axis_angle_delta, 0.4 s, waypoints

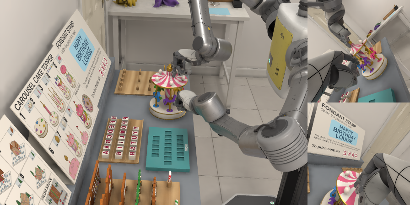R 500 -26 1095, 29 -17 -94, 65 -68 33, 0, tips 23 48 87, 18 54 135, 6 47 80, -11 44 72. L 474 118 1008, 30 -34 -89, -28 86 -42, 0, tips 27 -85 102, 31 -119 131, 5 -44 70, -10 -41 63. Base. Camera 559 1314 1768, 1 -86 -51, -100 -3 3

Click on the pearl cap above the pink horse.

right position: -3.9 -3.7 -0.5; rotation: 0.01 -0.02 1.00 15.4; thumb: 0.1 0.0 0.0; index: 0.0 -0.2 0.0; middle: 0.0 0.1 0.0; ring: 0.0 -0.1 0.0
left position: -0.2 -0.1 0.1; rotation: 0.67 -0.74 0.07 0.1; thumb: 0.0 0.0 0.0; index: 0.0 0.0 0.0; middle: 0.0 0.0 -0.1; ring: 0.0 0.0 0.0
base: 0.0 0.0 0.0
